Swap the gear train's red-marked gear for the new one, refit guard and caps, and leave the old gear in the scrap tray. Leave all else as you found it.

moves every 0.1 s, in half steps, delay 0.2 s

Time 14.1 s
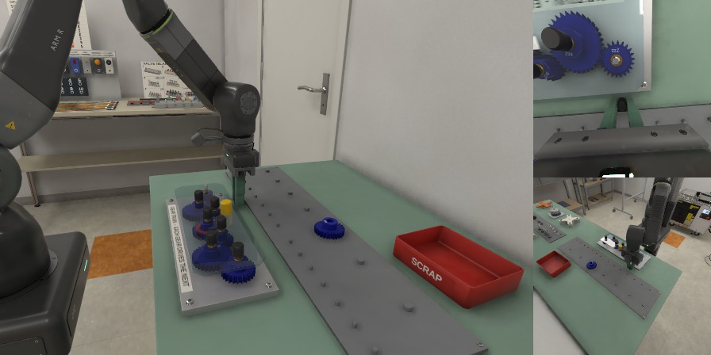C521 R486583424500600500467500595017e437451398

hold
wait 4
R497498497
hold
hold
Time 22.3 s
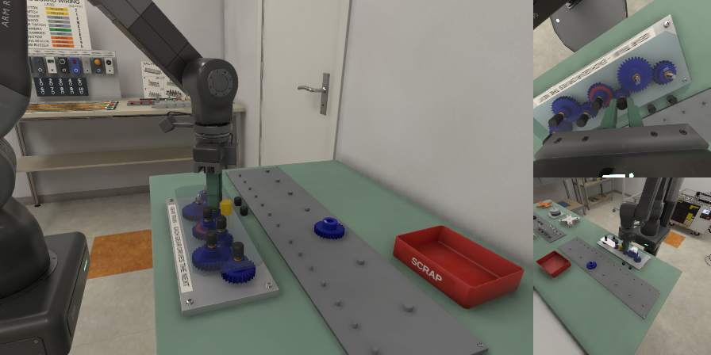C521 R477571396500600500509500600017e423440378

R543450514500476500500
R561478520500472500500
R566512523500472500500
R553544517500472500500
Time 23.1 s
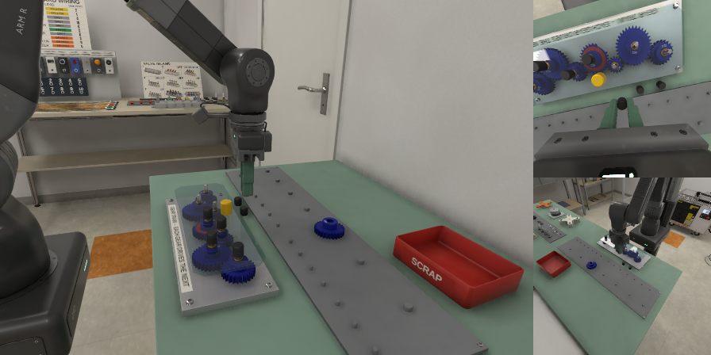C521 R493569401500600500478500598017e432443382

R498538499
R497522500
R498510499500500500512
R498502499
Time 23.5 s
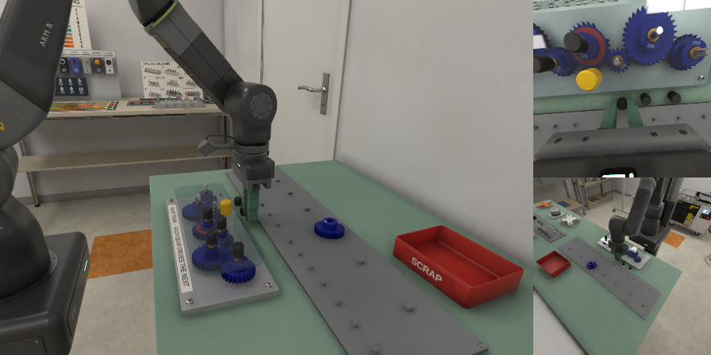C521 R495582401500600500467500594017e441449388

hold
hold
hold
hold
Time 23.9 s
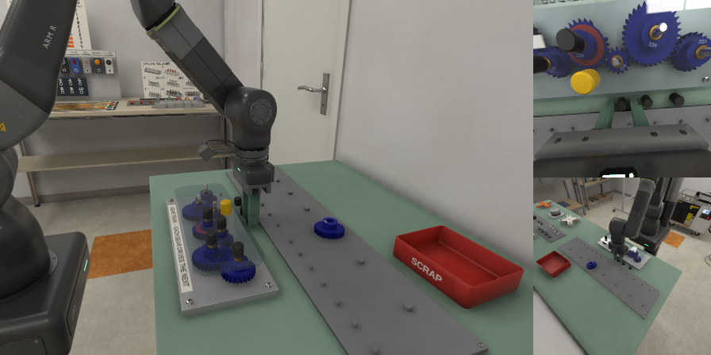C521 R494584402500600500467500594029e442450388

R498480499
R497458497
R492438494
R486428489
R473432476
R458446463
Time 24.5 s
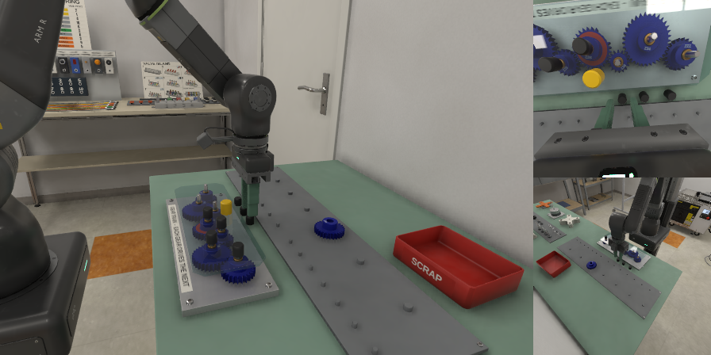C521 R494576401500600500467500594029e437446385

R445468453
R440488447
R440504447
R447514455
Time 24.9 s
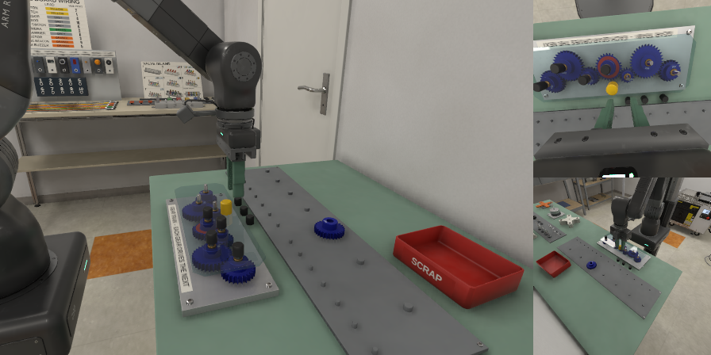C521 R486564394500600500467500594029e424439376

R469526472
R489534491
R500528500
R502514501
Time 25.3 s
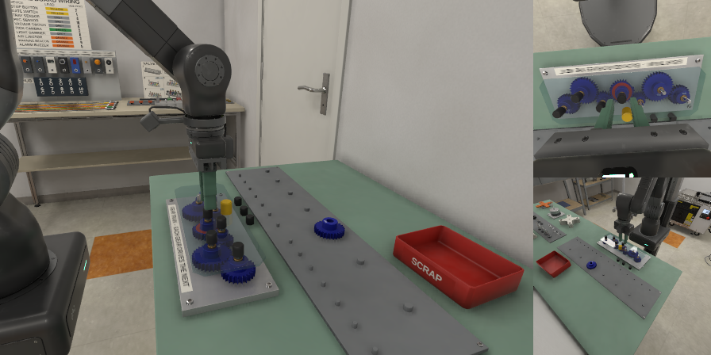C521 R476567384500600500467500594029e418437371

hold
hold
R498498499500502500471
hold
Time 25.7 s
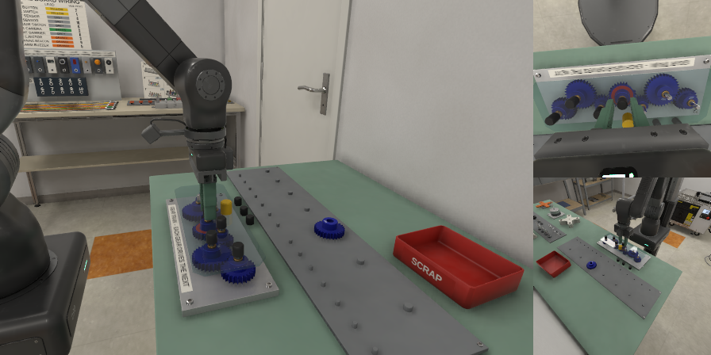C521 R476571385500600500467500594029e421438373

hold
hold
hold
hold
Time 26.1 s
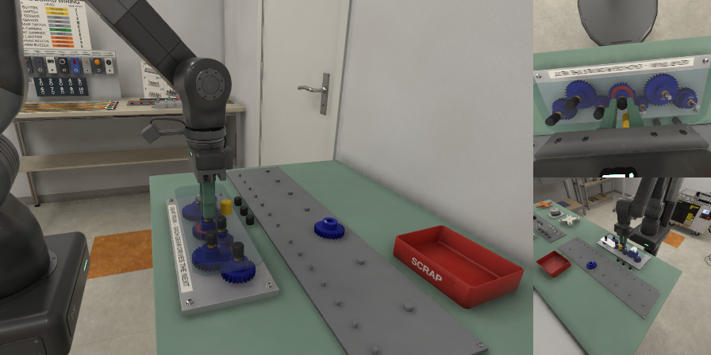C521 R475571385500600500468500595017e421438373

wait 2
R498478499
R504460501
R527456509
R553470517
R571488524
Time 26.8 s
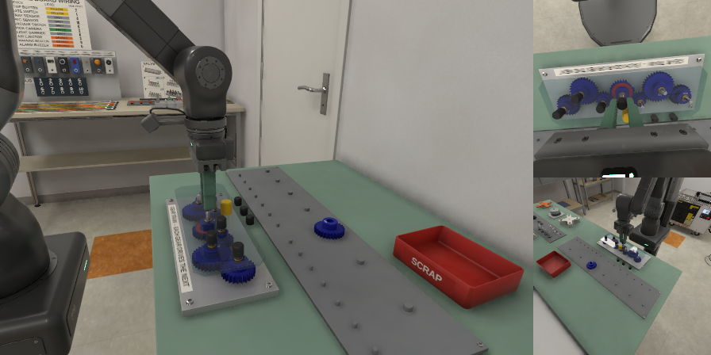C521 R477566385500600500468500595017e418437371

R575506525
R565532521
R549554516501500498500
R531566509
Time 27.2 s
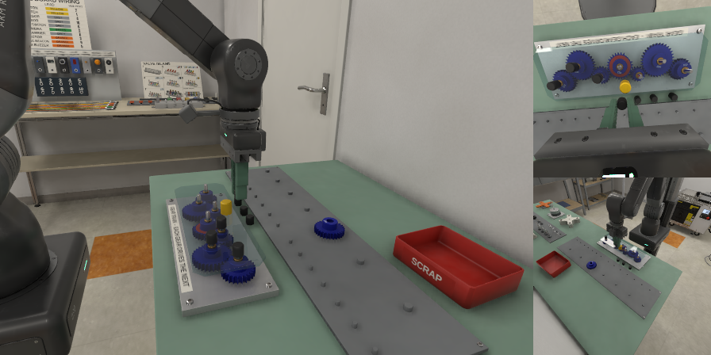C521 R492565390499600499468500595017e426440375

R515568504
R503556503
R497540500
R497522497
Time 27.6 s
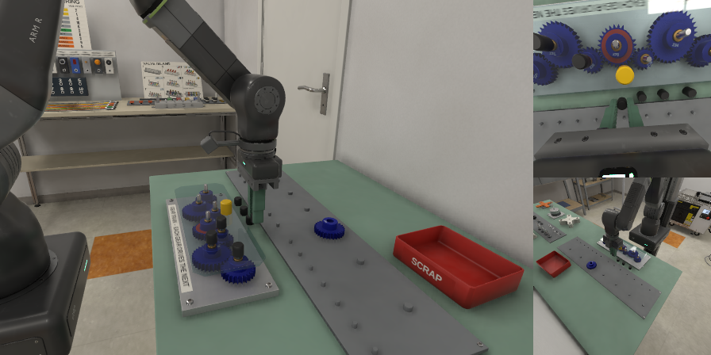C521 R498579392500600500468500595017e440447381

R498510499500498500512
hold
hold
hold
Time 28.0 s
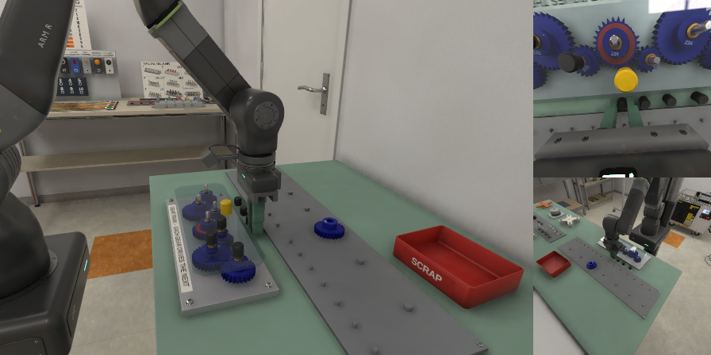C521 R497583392500600500467500594017e444449383

R498500499
hold
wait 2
R498478499
R498458499
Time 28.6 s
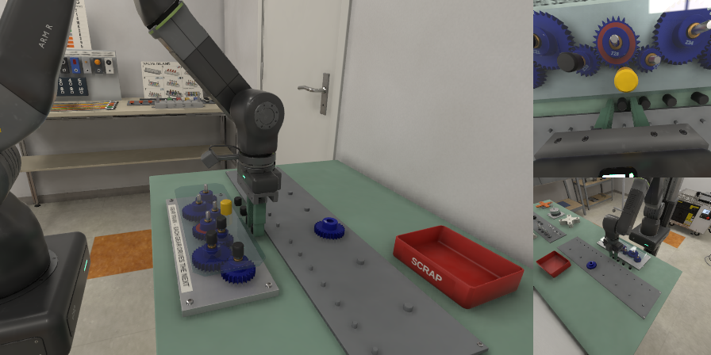C521 R497584392500600500467500594029e444449384

R495440496
R491432492
R479436478
R469446465
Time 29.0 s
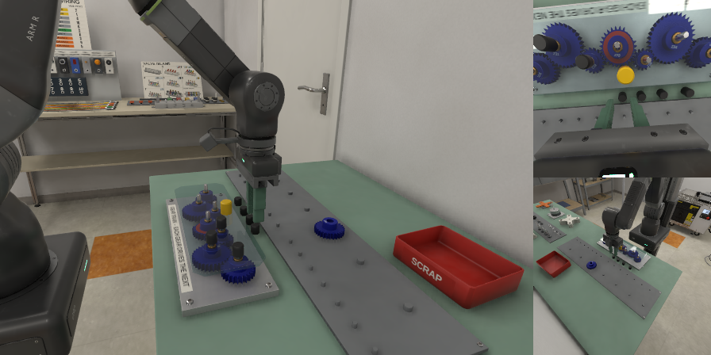C521 R497574392500600500467500594029e439446381

R460466455500502500500
R453486447
R451502446
R456512452
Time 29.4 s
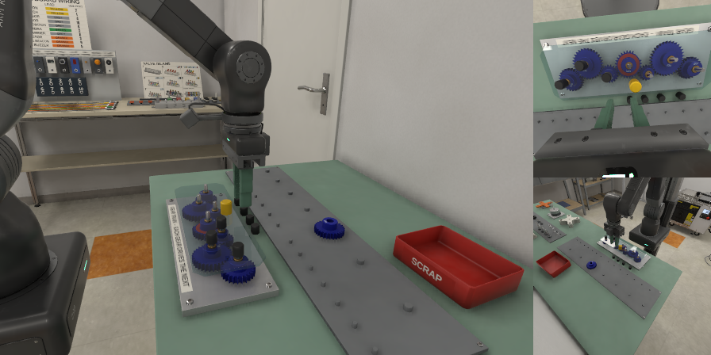C521 R491564385500600500467500595029e427440373

R474526472
R492534491
R500526500
R499514502
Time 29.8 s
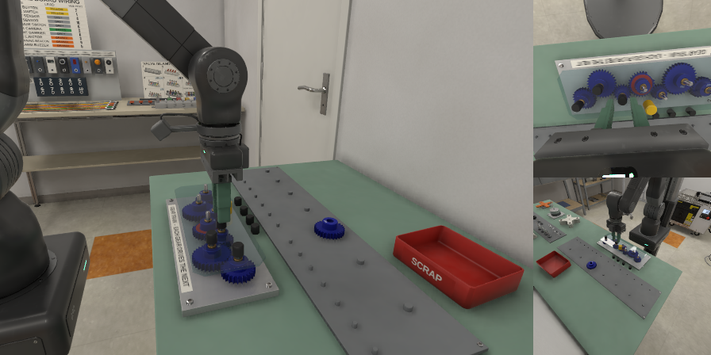C521 R483568375500600500468500595029e423438369

hold
hold
R498498499500500500471
hold
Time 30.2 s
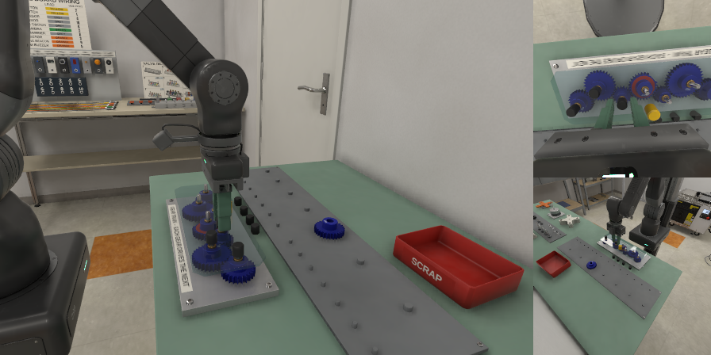C521 R483571375500600500468500595029e426439371

hold
hold
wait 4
R498478499
R504460501
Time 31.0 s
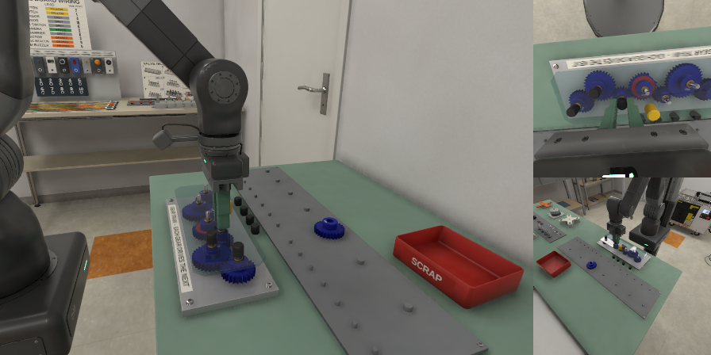C521 R483571375500600500468500595017e426439371

R535462510
R569480522
R578512527
R568542524
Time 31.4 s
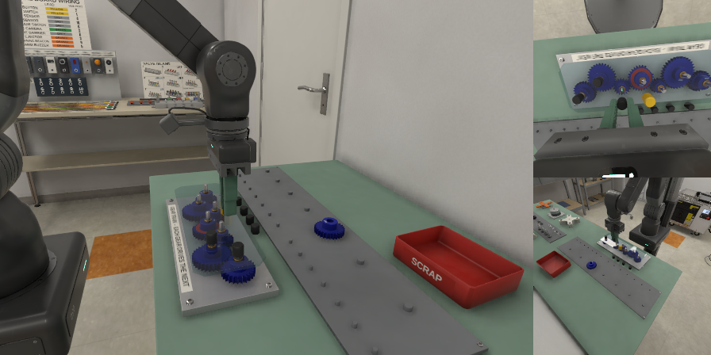C521 R488565377500600500468500595017e424438370

R543566514
R521574506
R506560502
R500540500
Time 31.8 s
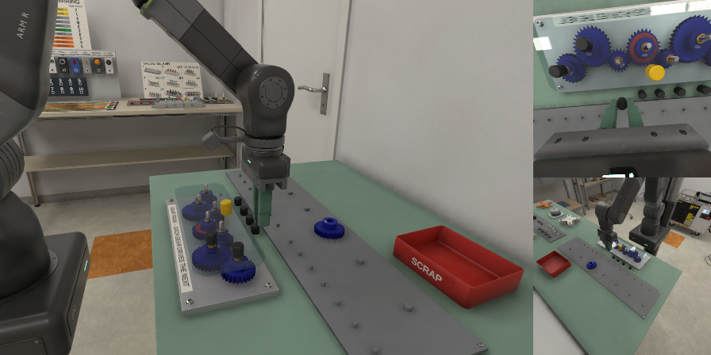C521 R501575381499600500467500595017e439445375

R498522499
R498512499501500498512
hold
R497500500
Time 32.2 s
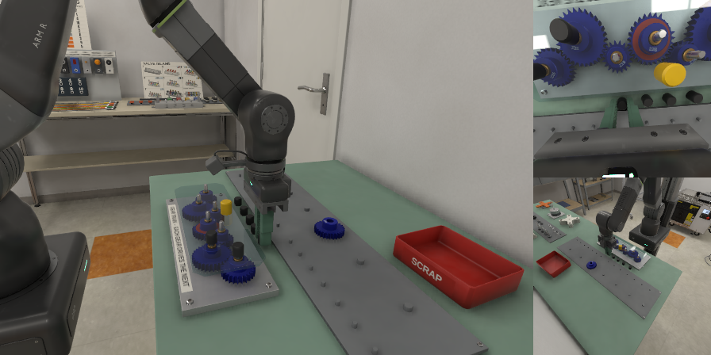C521 R501583382500600500467500595017e447449378

hold
hold
hold
hold
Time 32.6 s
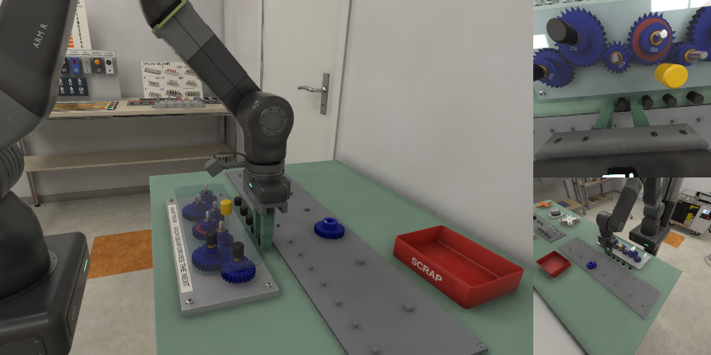C521 R501584382500600500468500595029e447450378

hold
R498480499
R497458497
R492436494
R484426487
R469432472
